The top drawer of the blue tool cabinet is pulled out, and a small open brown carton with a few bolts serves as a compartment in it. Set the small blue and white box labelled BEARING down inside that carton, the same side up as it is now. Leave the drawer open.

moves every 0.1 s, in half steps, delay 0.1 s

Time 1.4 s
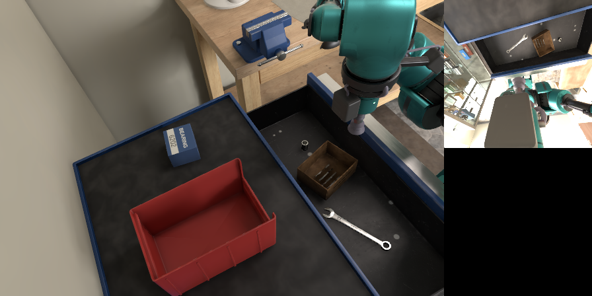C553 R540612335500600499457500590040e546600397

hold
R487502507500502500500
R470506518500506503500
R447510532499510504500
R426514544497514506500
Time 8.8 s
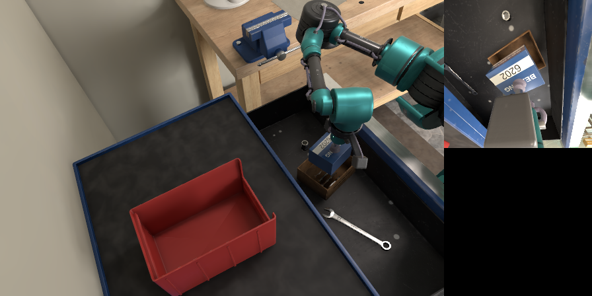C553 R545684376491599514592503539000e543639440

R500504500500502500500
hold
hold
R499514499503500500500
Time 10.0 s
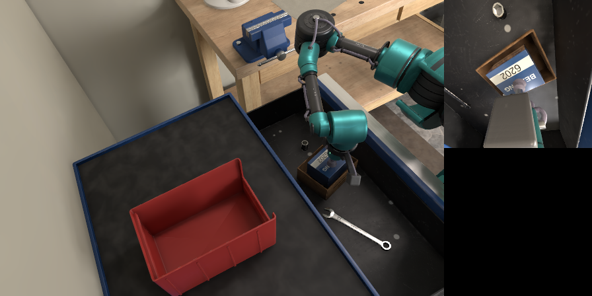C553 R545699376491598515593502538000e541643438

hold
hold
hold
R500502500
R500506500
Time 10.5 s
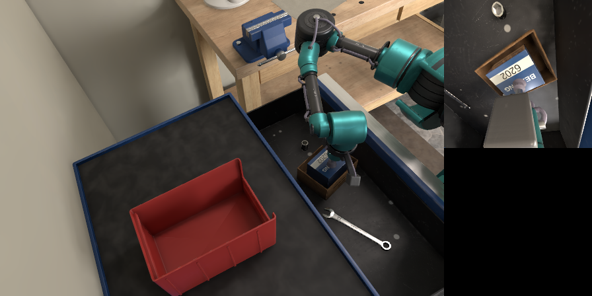C553 R545699376491598515593502538000e541643438

R500510500
R500510500
R500510500
R500510500
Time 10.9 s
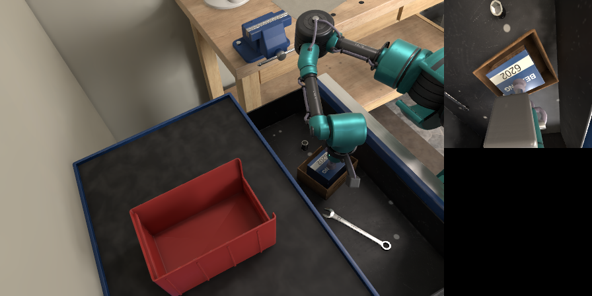C553 R545701376491598515593503538000e541644438

R500498500
hold
hold
R500500500
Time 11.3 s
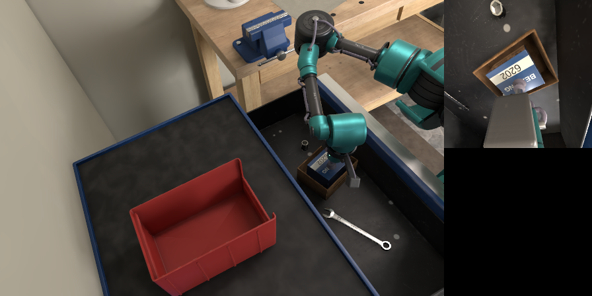C553 R545700376491598515593502538000e541644438

hold
hold
R500500500500500500530
hold
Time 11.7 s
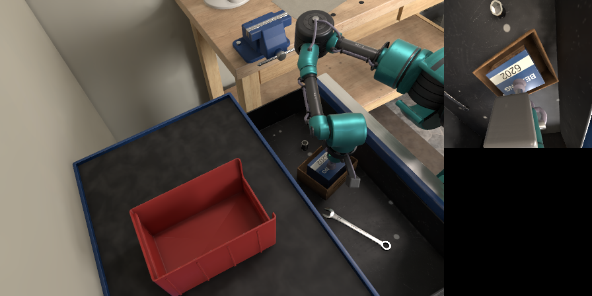C553 R545700376491598515593502538000e541644438

hold
hold
hold
hold
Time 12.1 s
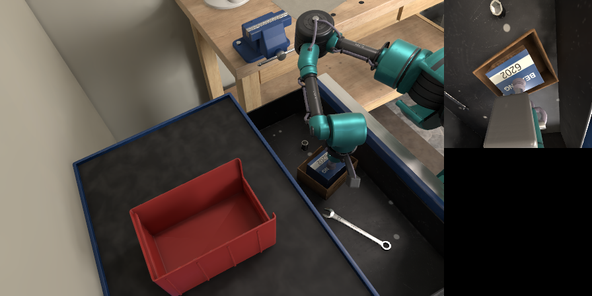C553 R545700376491598515593502538040e541644438

hold
hold
R500484500
R500462500
R500438500
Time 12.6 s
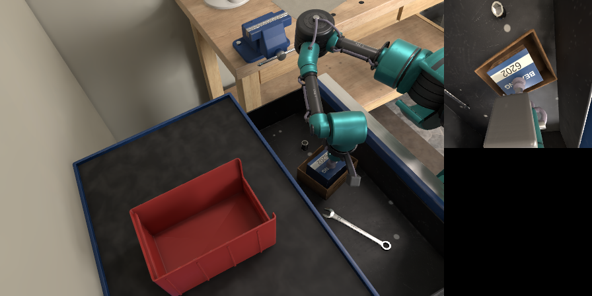C553 R545696376491598515593502538040e541643438

R500418500
R500408500
R500406500e509462497
R500412500
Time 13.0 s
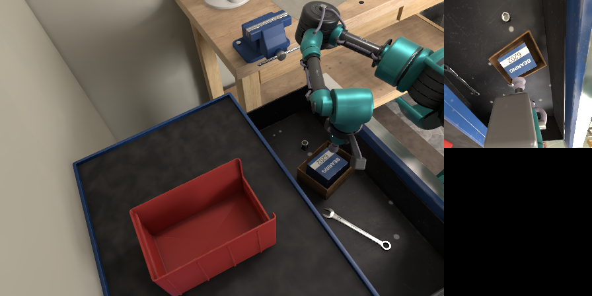C553 R545677376491599515593503538040e543636439

R499422499
R499442499
R500464500
R500482500
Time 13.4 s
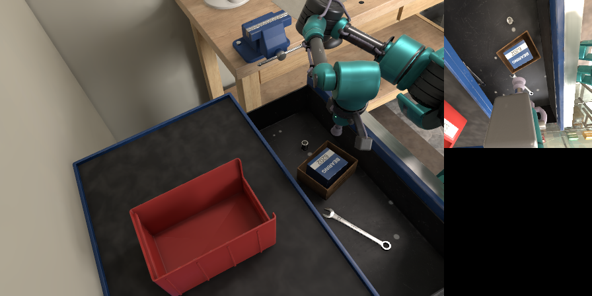C553 R545663376491599515593502538040e544631438

hold
hold
hold
hold
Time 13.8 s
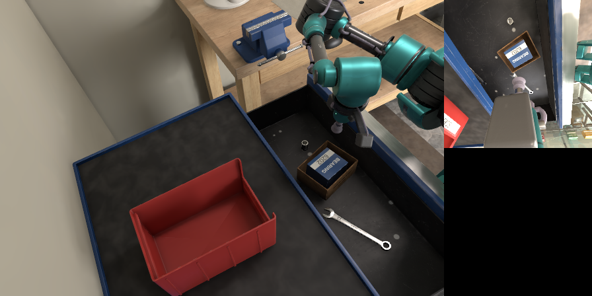C553 R545663376491598515593502538040e544631438

hold
hold
hold
hold
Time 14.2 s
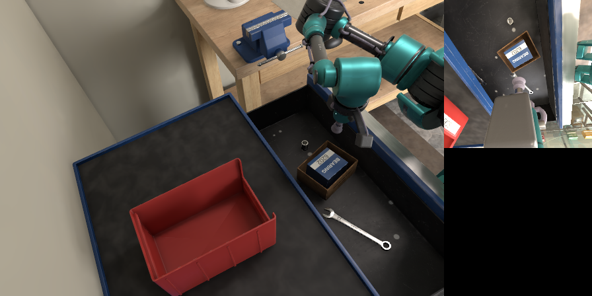C553 R545663376491598515593502538040e544631438

hold
hold
hold
hold
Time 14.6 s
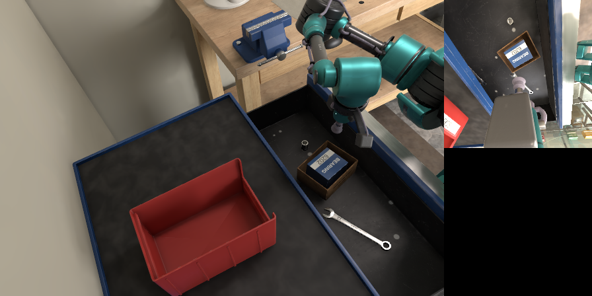C553 R545663376491598515593502538040e544631438

done
